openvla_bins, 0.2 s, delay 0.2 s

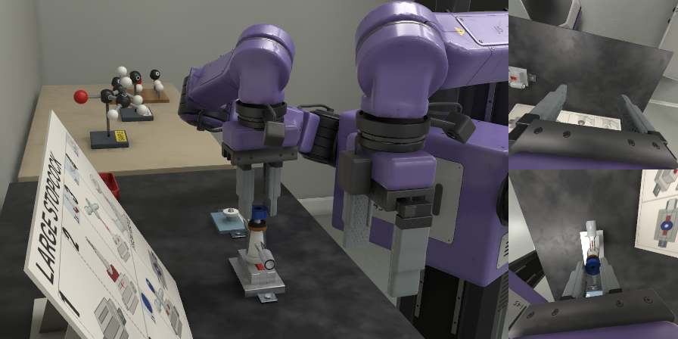R 5 53 862, -3 95 32, -93 9 -35, 27. L 127 91 620, -3 95 33, 28 32 -91, 94. Base. Camera 444, 3 -95 -32

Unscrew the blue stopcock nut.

128 128 127 128 125 127 58 128 128 128 128 128 128 255 128 128 128
